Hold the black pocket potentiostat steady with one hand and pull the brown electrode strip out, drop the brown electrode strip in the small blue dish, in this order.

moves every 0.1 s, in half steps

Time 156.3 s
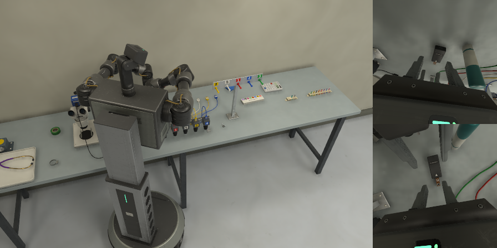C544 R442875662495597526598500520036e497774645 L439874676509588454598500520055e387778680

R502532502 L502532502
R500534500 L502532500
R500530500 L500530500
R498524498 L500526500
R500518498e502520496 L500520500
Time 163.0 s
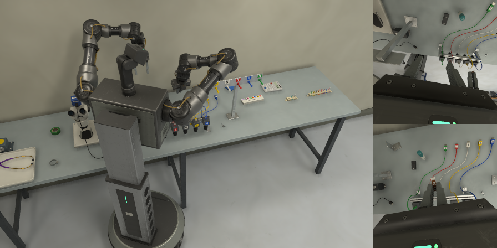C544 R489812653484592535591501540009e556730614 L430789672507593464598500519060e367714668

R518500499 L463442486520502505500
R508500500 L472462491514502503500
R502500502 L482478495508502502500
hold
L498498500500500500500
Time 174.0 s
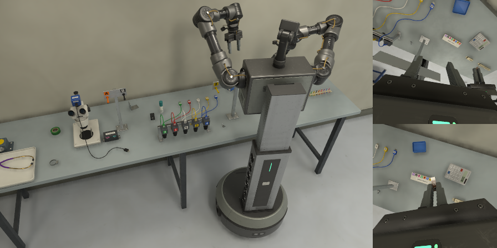C544 R648814730471592527568500573009e726732717 L579780719513597479585500553060e525705687

R451538524500496500500
R437550531500494500500
R426560535500494500500
R422564537502494500500
R422564537502494502500e425552527
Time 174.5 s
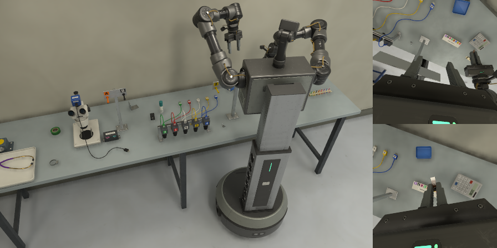C544 R628829739470592525564500577009e709744726 L579780719513597479585500553060e525705688

R422564537502496502500e427550521
R422564539502496502500
R422564539500494500500
R422564539500494500500
R424568537502494502500
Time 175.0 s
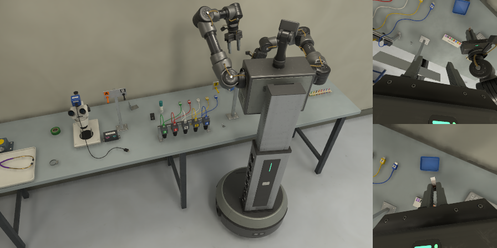C544 R608847750468592523560501580009e688758730 L579780719513597479585500553060e525705687

R428572533502494502500
R439570529
R449566526502496500500
R457564522
R461564518
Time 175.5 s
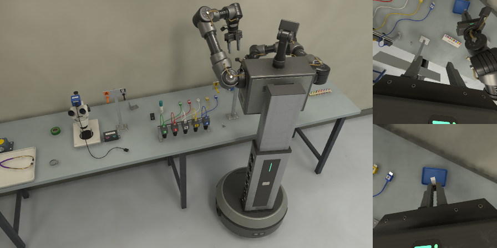C544 R593865757468592522557500582009e671773728 L579780719513597479585500553060e525705687

R469564517
R473560513
R484544509500498500500
R492524506
R496510502
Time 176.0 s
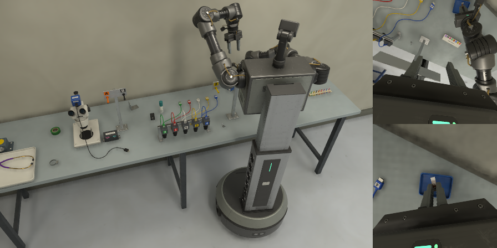C544 R588877759467592522556500583009e662783724 L579780719513597479585500553060e525705687

R498506500
hold
hold
hold
R502510500
R502518500
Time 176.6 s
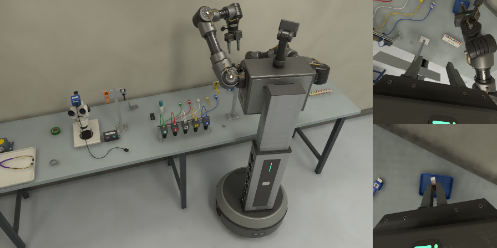C544 R588878759467592522556500583009e661785723 L579780719513597479585500553060e525706687

R500522498
R500520500500500500514
R500512500500500502511
R500504500
hold
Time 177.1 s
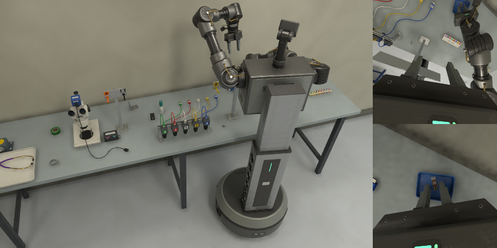C544 R588882759467592522556501583020e661788722 L579780719513597479585500553060e525706687

hold
R500492500
R500482498
R502464498
R504450496500500500520
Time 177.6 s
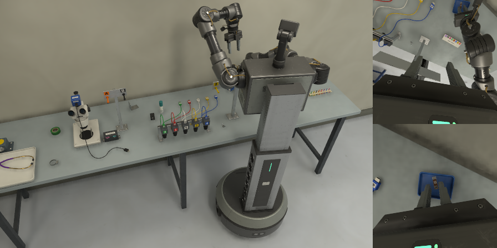C544 R588880759467592522556501583020e662785724 L579780719513597479585500553060e525706687

R513438487e525446517
R519432477500500500530
R521438475
R519450475500500498506
R515466483
